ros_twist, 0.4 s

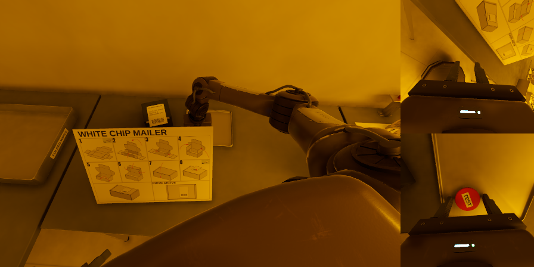R 554 -256 18, 11 -6 -99, -43 -90 1, 73. L 259 209 88, 42 -52 -74, 0 -82 57, 35. Base. Camera 117 -33 748, 48 -26 -83, -47 -88 0

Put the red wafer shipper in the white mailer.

right_twist: {linear: {x: 0.001, y: -0.002, z: 0.000}, angular: {x: 0.00, y: 0.01, z: 0.00}}
right_gripper: {position: 0.065}
left_twist: {linear: {x: 0.000, y: 0.000, z: 0.000}, angular: {x: 0.00, y: 0.00, z: 0.00}}
left_gripper: {position: 0.035}
cmd_vel: {linear: {x: 0.000, y: 0.000}, angular: {z: 0.000}}
